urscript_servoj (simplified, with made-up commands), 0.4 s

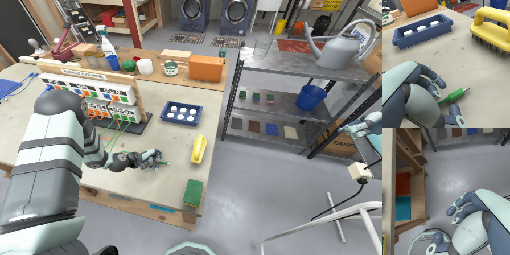R joints 161 23 -28 91 -35 -60 52, 465 -333 348, -20 79 -58, 59 -38 -72, 20, tips 14 17 90, 14 62 91, 5 37 63, -8 34 55. L joints 109 22 -15 110 -52 21 -25, 457 209 26, -2 -55 -83, -100 1 1, 19, tips 14 -18 90, 14 -62 91, 6 -36 62, -8 -34 55. Torso joints 827. Base. Head 10 49. Camera 132 13 677, 65 11 -75, 17 -99 0
right: servoj([2.8025, 0.4081, -0.4952, 1.5888, -0.6077, -1.0456, 0.9007])
right: rq_move(192)
right: set_thumb([0.014, 0.017, 0.090])
right: set_index([0.014, 0.062, 0.091])
right: set_middle([0.005, 0.037, 0.063])
right: set_ring([-0.008, 0.034, 0.055])
left: servoj([1.9021, 0.3902, -0.2586, 1.9217, -0.9112, 0.3687, -0.4346])
left: rq_move(196)
left: set_thumb([0.014, -0.018, 0.090])
left: set_index([0.014, -0.062, 0.091])
left: set_middle([0.006, -0.036, 0.062])
left: set_ring([-0.008, -0.034, 0.055])
set_torso([0.827])
set_base([0.000, 0.000, 0.0000])
set_head([0.1679, 0.8510])

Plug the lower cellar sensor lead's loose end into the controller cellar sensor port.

right: rq_move(191)
left: servoj([1.8903, 0.3858, -0.2484, 1.9011, -0.9019, 0.3691, -0.4191])
left: rq_move(208)
left: set_thumb([0.014, -0.021, 0.090])
left: set_index([0.014, -0.058, 0.091])
set_base([0.000, 0.000, -0.0005])
